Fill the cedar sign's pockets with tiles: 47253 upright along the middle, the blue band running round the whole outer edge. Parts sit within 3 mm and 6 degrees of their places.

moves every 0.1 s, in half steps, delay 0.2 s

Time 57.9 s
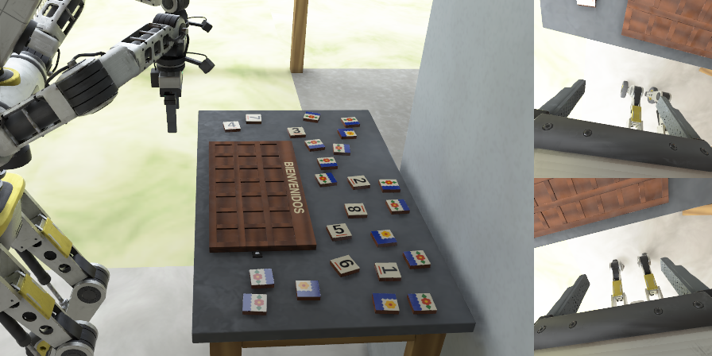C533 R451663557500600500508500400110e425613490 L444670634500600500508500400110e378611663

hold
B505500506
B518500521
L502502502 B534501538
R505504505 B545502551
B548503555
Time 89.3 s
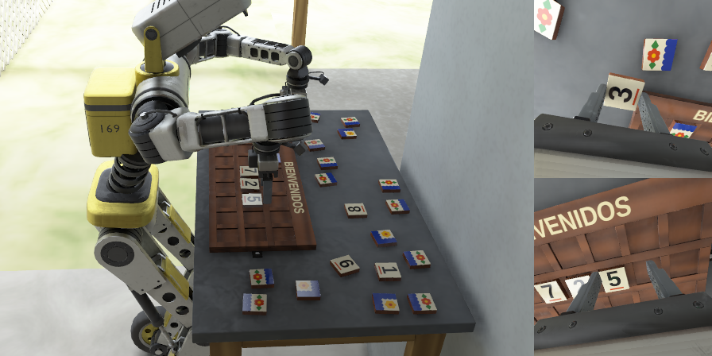C533 R512714555504600500508500400070e513627490 L529715652500600501499501400050e470666694

R590498415501500488500 L468496385500546500500
R590500415501500488500 L468498383498546502500
R592498416499500490500e465534439 L470500383498548502500
R592498414499500490500e468530451 L468500385500548500500
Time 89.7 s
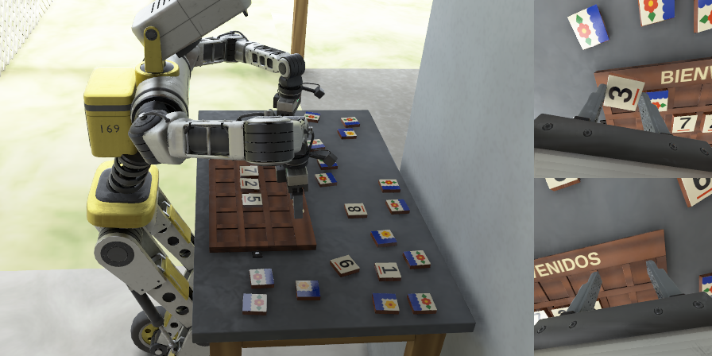C533 R532713536511599502508501400070e504630472 L522713627500600501465500406050e482669686

R590502413501500490500 L468500385500546500500
R590500415501500488500 L468500385498546500500e567492422
R590500415499500488500 L468500385498546500500e566480411
R590500415499500490500 L468500385500546500500
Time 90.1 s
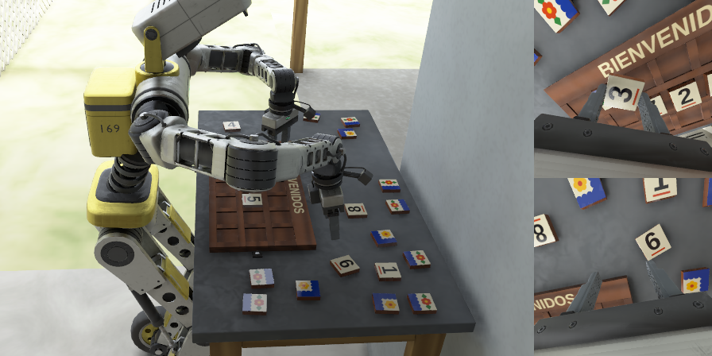C533 R552713517519598503508501400070e498636463 L515713601500600501434501425050e497670670

R591500418501500490500 L470500385500546502500
R591500418501500488500 L470500385498548500500
R591500418501500488500 L468502383498548500500
R590504417499500490500e523518518 L468506385498546500500
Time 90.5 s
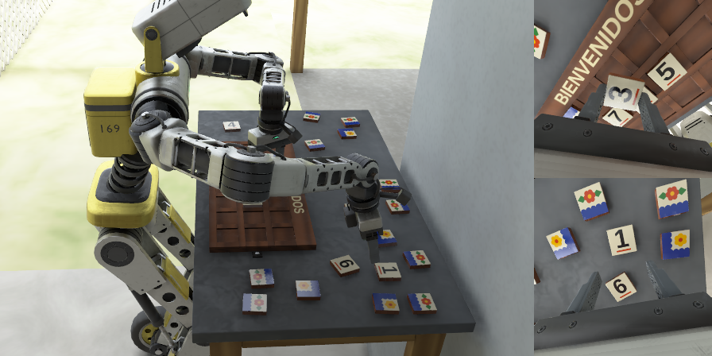C533 R572713498526596503508501400070e497640462 L508713575500600501411500454050e509670646

R579514427499500490500e526518522 L473514399500540500500
R567524442501500490500 L477522416500534500500
R550530458 L483530438498526500500
R534532473500500496500 L488532459498516500500
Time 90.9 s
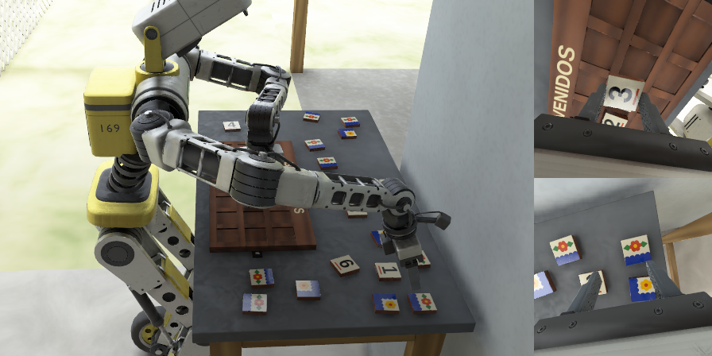C533 R590716481533594503508501400070e503645466 L502716553500600501401500484050e511670623

R519520490 L494520479498508500500
L499506494
R500500502
hold
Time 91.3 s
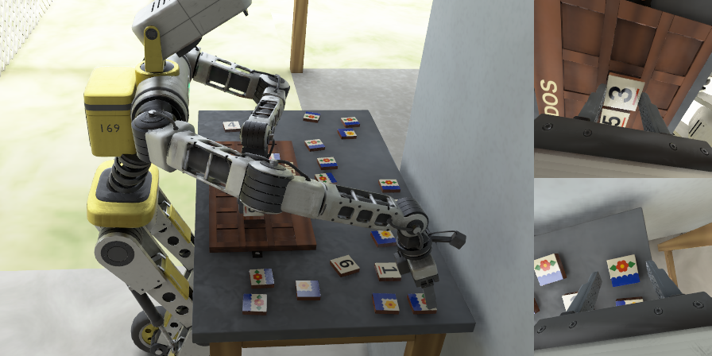C533 R594720478535594504508501400070e506650469 L500721547500600500400500492050e510672618

hold
L502502504
R502502500 L503506506
R506514503498502498500 L504510504
R508526503 L502512500
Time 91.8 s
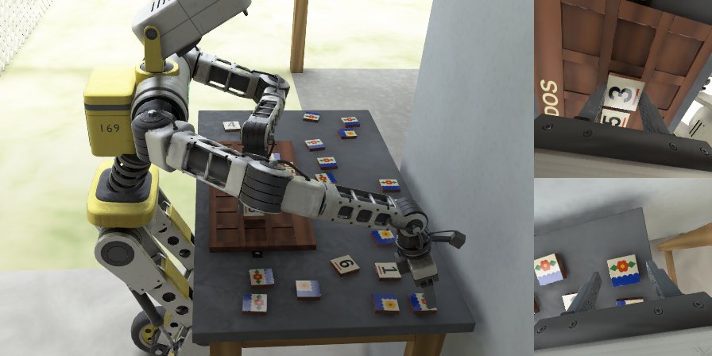C533 R594720478535594503508501400070e506650470 L500721547500600500400500492050e510672619

R506530503 L500516500
R502528500500502500500 L500516500
R500518500 L500512500
R500510500500500500471 L500506500500500500510
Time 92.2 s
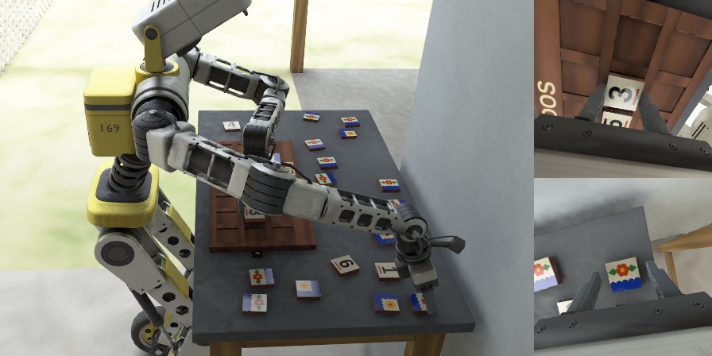C533 R595726478535593502507500400070e507653471 L501724548500600500400500492050e510674619

R500504500 L500504500500500500508
hold
hold
R498498500 L500496500
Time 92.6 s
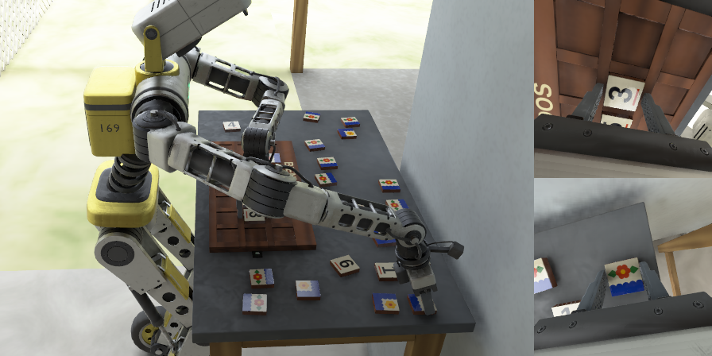C533 R596728478536593502506500400050e508654472 L501726548500600500400500492058e509674619

R500484500 L500480500
R498468502500498500500 L504464502500502500500
R481452510500490500500e478468476 L519458510504510500500
R460446521500482500500e467456463 L541462518506518501512
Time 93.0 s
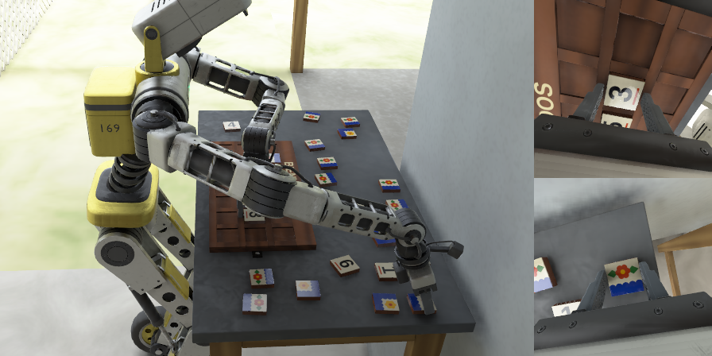C533 R595725478535593502507500400050e507652471 L501723548500600500400500492058e510672619

R439452535500470500500 L564468530510530501500
R420466547500460500500 L585476540512540499500
R401480556500450500500 L602486549514548497500
R388490563502444502500 L614494554516554495500
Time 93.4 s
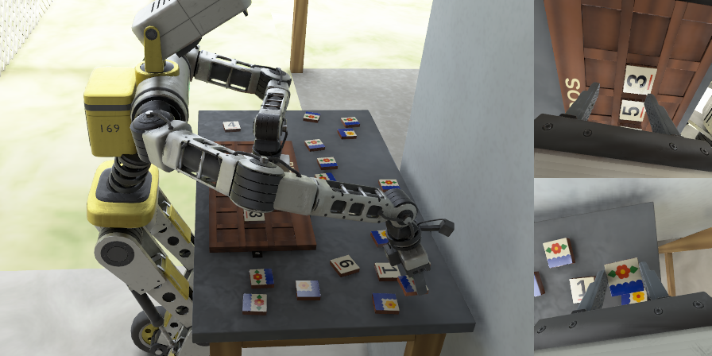C533 R585715484535593508524499403050e496644460 L512715553500600506401500510070e512665622

R384496566502442502500 L620496557517558493500
R384500566500442500500 L620498555515558491500
R384500566500442500500e448508473 L622500555513558489500e503472516
R386500566502442502500e456506480 L622498555513558487500e501474516
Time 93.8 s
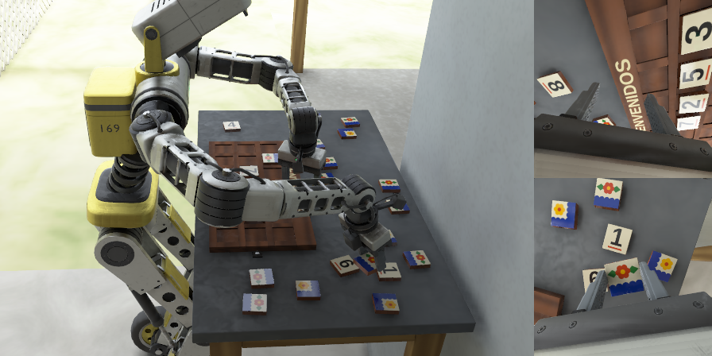C533 R560713498529593522562499421050e481646450 L537713565508598516413499549070e513659626

R384500566502442502500e463510485 L622498555511558485500e503484516
R384502564500442502500 L622500555509558485500e500492520
R384502566500442502500 L622500557510558483500e498498524
R386506564500444502500 L618504554508556483500e498504520
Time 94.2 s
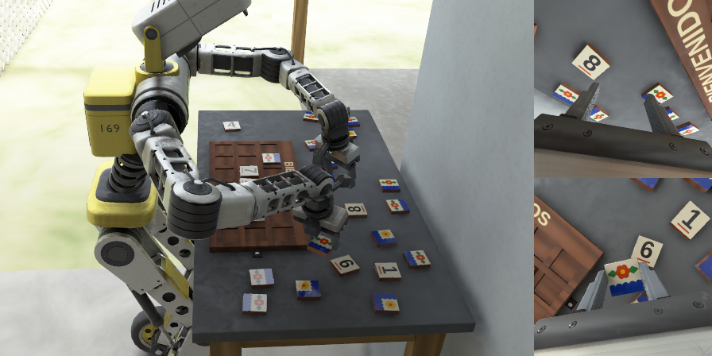C533 R535713512517593532589499455050e473648446 L564713577525595518442500582070e513655629

R397514557500450500500 L604514547505550484500e499512512
R414522547502456500500 L589520540503544486500
R437528535502466502500 L566528528501534488500
R458532524500478502500 L545532518501522492500
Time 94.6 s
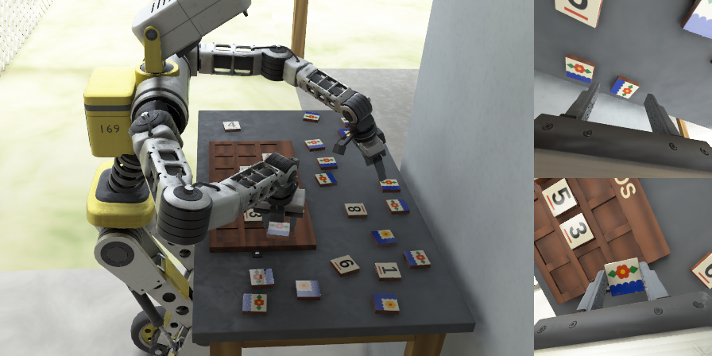C533 R511715525503593536600499493050e472649446 L588715589540591510478499598070e513657632

R477520512 L523522508501512494500
R494506503500498500500
L500500498
hold
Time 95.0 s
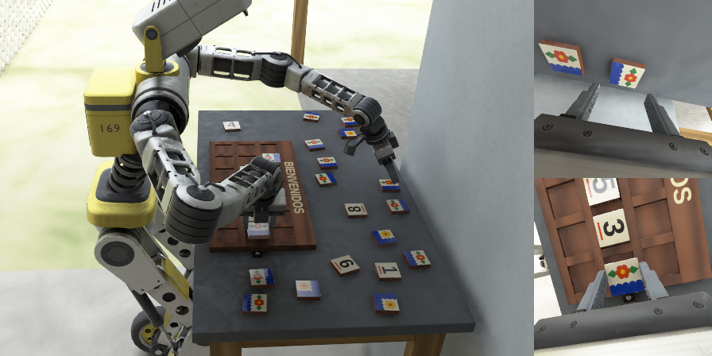C533 R503720530498593536600500507050e475649447 L597720593546589504493499600070e513661632

hold
hold
hold
L500500498
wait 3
